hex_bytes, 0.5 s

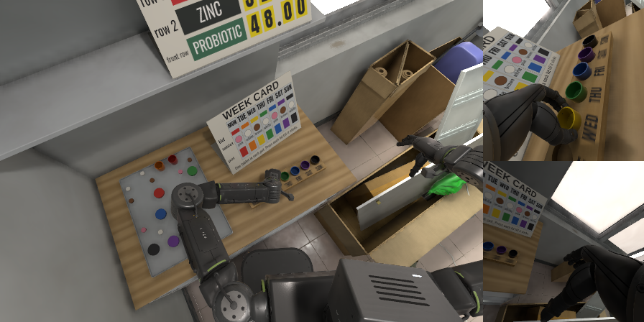R 473 638 273, 0 100 0, -6 0 100, 81, tips 13 -10 103, 18 89 104, 3 90 105, -11 90 102, -24 88 86. L 118 964 309, -1 100 0, -23 0 -97, 34, tips 12 -14 104, 20 -60 105, 5 -60 105, -9 -36 47, -18 -35 43. Base. Camera 1009, -2 92 39, 100 3 0

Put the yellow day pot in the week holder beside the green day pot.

8008008008008008000008008008008008008008008008008008008008008008008067FE74E80080080070E7FD89C8038047858028007768058047F98137FB80080C800800800
